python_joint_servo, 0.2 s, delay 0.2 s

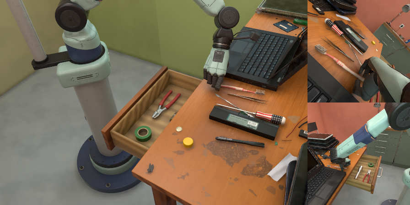R joints 9 54 -26 81 -19 56 110, 493 -346 760, 0 1 -100, -55 -84 0, 8, tips 18 30 106, 18 63 108, 6 43 74, -10 40 66, -21 39 59. Camera 173 -1063 1447, 7 71 -70, 98 -20 -10
arm.servo_j([0.150, 0.940, -0.450, 1.412, -0.335, 0.971, 1.912])
arm.gripper.move(0.008)
arm.move_thumb(0.018, 0.030, 0.106)
arm.move_index(0.018, 0.063, 0.108)
arm.move_middle(0.006, 0.043, 0.074)
arm.move_ring(-0.010, 0.040, 0.066)
arm.move_little(-0.021, 0.039, 0.059)

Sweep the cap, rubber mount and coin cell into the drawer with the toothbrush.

arm.servo_j([0.159, 0.944, -0.435, 1.411, -0.348, 0.967, 1.925])
arm.gripper.move(0.009)
arm.move_index(0.018, 0.064, 0.108)
arm.move_middle(0.006, 0.044, 0.074)
arm.move_ring(-0.010, 0.040, 0.065)
